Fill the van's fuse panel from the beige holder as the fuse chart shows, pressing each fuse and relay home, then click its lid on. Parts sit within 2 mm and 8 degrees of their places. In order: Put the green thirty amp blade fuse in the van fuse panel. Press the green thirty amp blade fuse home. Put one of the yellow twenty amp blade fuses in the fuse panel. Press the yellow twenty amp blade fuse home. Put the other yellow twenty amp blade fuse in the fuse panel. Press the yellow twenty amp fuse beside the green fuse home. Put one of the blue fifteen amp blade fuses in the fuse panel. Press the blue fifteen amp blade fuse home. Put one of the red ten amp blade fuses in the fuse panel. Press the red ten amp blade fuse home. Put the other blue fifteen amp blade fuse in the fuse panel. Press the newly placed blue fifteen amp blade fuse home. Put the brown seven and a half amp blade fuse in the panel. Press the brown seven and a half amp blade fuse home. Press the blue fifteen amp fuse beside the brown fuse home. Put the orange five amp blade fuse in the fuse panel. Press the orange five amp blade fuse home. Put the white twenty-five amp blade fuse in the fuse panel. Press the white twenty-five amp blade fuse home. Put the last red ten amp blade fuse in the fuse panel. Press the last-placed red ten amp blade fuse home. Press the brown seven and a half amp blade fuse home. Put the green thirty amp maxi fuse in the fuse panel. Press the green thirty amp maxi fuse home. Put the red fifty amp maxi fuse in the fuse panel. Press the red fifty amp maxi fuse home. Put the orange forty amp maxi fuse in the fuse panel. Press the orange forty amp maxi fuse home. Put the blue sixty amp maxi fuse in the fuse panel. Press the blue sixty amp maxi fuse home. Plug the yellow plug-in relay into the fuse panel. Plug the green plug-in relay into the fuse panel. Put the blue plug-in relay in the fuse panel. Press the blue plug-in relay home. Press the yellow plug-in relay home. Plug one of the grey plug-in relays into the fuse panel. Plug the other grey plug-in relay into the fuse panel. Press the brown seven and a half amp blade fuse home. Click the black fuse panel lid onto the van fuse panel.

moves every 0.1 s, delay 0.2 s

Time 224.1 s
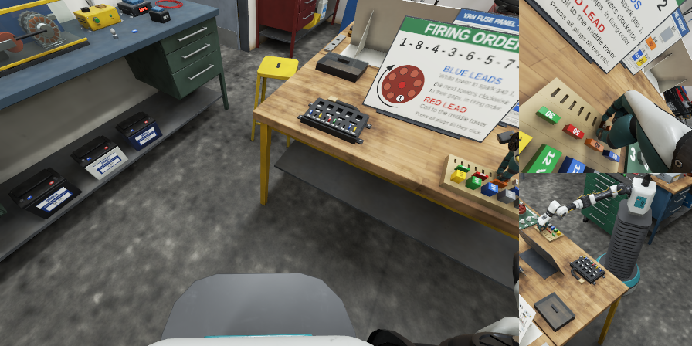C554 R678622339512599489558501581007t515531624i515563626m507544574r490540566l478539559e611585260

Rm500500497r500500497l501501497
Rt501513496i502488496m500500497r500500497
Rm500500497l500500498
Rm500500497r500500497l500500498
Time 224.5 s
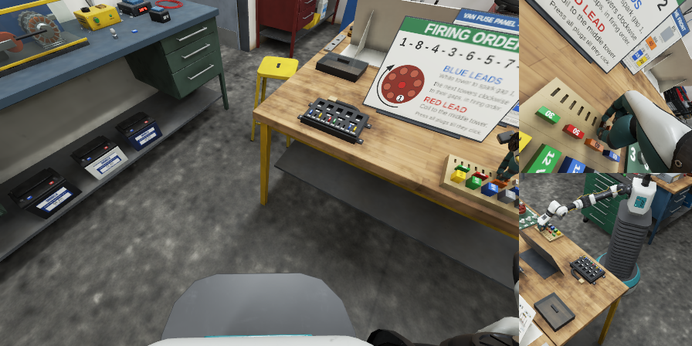C554 R678623339512599489558501581005t515533624i515562625m507544570r490540562l479540556e611585260

hold
Rm500500497r500501497l500501498
hold
R500498498503500504500m500500497r500501498l500501498
R501497497506500509500
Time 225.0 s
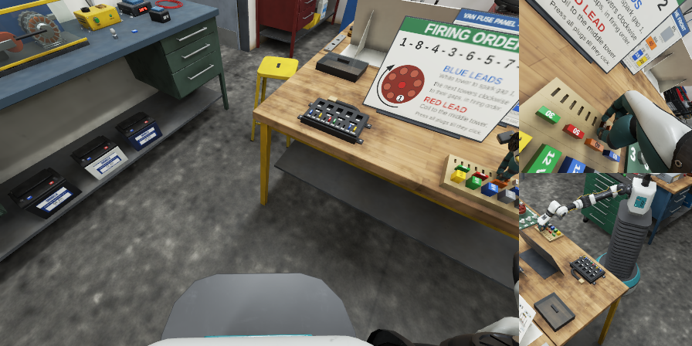C554 R678623339512599489558502581005t515533624i516562625m507544566r490541558l478541553e611585260

R502497496508500512500m500500497r500501498l500501498
R502496496509500512500t501511497i501490497m500501498
R502496495509500511500t501510497i501491497r500501499
R502496496508500510500t501509498i501492498r499502499
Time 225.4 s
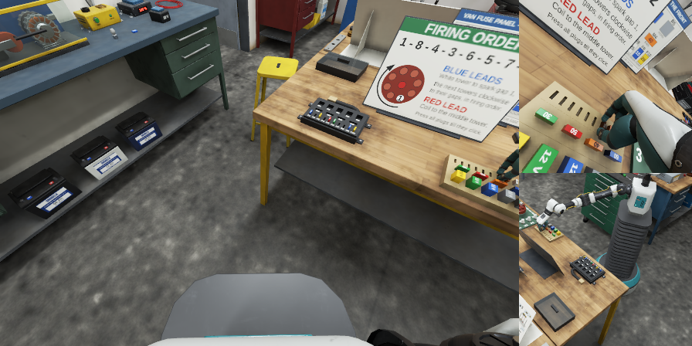C554 R679622339500600497558502582005t515533624i516561625m507544563r490542557l478542551e613582258

R501498497505500507500t501507498i501494498r499501500
Rt501509498i501492498
R498499498t501508498i501493498
Rt500504499i500496499
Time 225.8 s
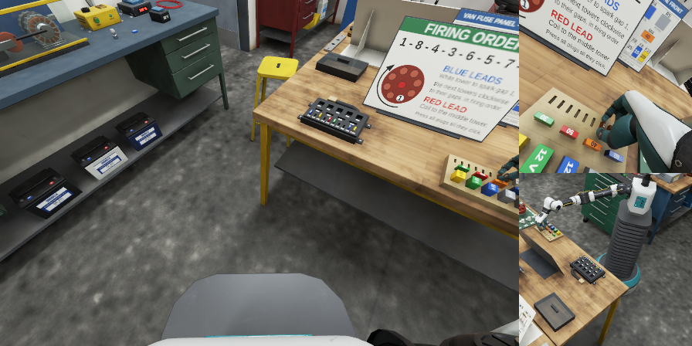C554 R679622339488599506558502582006t515532624i515562625m507545563r490543556l478542551e615579258

Rt500501500i500499500
Rt500499500i500501500
Rt500497500i500503500
Rt500496500i500504500
